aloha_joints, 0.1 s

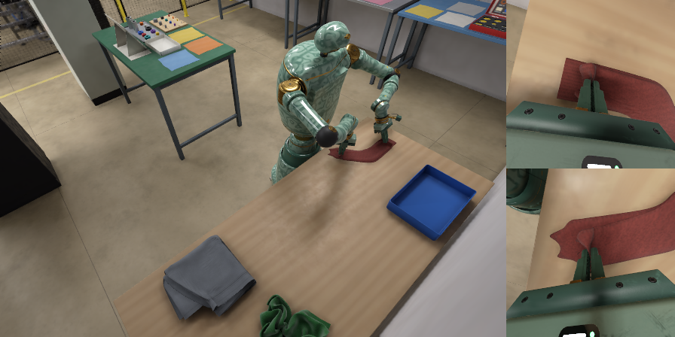R joints 94 21 -116 123 94 -83 3, 324 -70 828, 0 -1 -100, 80 60 -1, 4. L joints 61 46 -81 123 63 -100 109, 450 172 832, 44 0 -90, 1 -100 0, 3. Torso joints 305. Base. Camera 845 -1130 1975, -52 42 -75, 68 73 -6
[1.061, 0.799, -1.414, 2.155, 1.106, -1.737, 1.901, 0.03, 1.638, 0.373, -2.028, 2.144, 1.648, -1.453, 0.055, 0.04, 0.305, 0.000, 0.000, 0.000]

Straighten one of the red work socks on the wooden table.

[1.051, 0.799, -1.417, 2.150, 1.090, -1.726, 1.898, 0.00, 1.627, 0.368, -2.032, 2.140, 1.632, -1.449, 0.060, 0.06, 0.305, 0.000, 0.000, 0.000]
